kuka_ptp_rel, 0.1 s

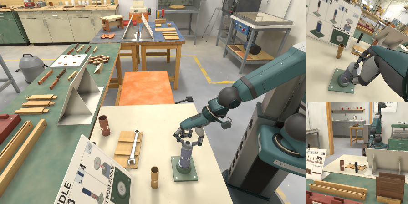R joints 63 -1 126 15 24, 302 -409 161, 26 4 -96, 14 -99 0, 16, tips 17 25 108, 18 68 108, 7 44 63. Torso joints 489. Base. Camera 762 -353 695, -74 -32 -59, -39 92 -1

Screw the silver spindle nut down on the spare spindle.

GRIP(42.7)
SET_thumb({thumb_x 0.7, thumb_y -5.7, thumb_z 6.7})
SET_index({index_x 0.6, index_y 0.4, index_z 4.1})
SET_middle({middle_x 0.0, middle_y 0.6, middle_z 0.9})
